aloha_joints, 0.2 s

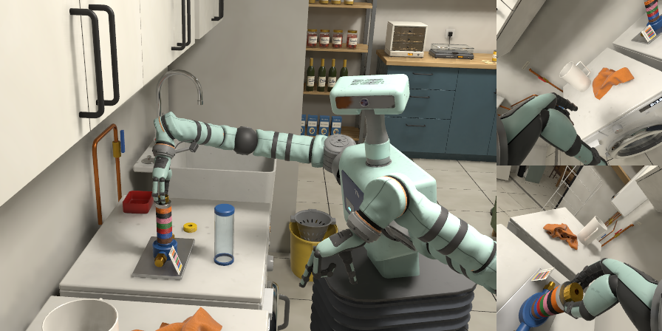R joints 93 46 -50 62 129 -94 -5, 637 -124 199, -1 -1 -100, 37 93 -1, 26, tips 11 18 104, 21 57 106, 5 56 105. L joints -42 85 87 121 131 -102 52, 336 448 268, 0 0 -100, -100 0 0, 61, tips 13 10 103, 13 -89 104, 5 -37 63. Torso joints 196. Base. Camera 642 1285 832, -16 -92 -36, -99 16 2
[-0.734, 1.489, 1.513, 2.111, 2.287, -1.775, 0.915, 0.75, 0.013, 0.010, 0.103, 0.013, -0.089, 0.104, 0.005, -0.037, 0.063, 1.620, 0.801, -0.871, 1.076, 2.249, -1.644, -0.087, 0.32, 0.011, 0.018, 0.104, 0.021, 0.057, 0.106, 0.005, 0.056, 0.105, 0.196, 0.000, 0.000, 0.000]

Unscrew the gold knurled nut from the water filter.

[-0.734, 1.490, 1.509, 2.108, 2.284, -1.773, 0.912, 0.75, 0.013, 0.010, 0.103, 0.013, -0.089, 0.104, 0.005, -0.037, 0.062, 1.632, 0.917, -0.993, 1.344, 1.943, -1.416, 0.469, 0.43, 0.012, 0.013, 0.104, 0.021, 0.064, 0.106, 0.005, 0.062, 0.105, 0.196, 0.000, 0.000, 0.000]
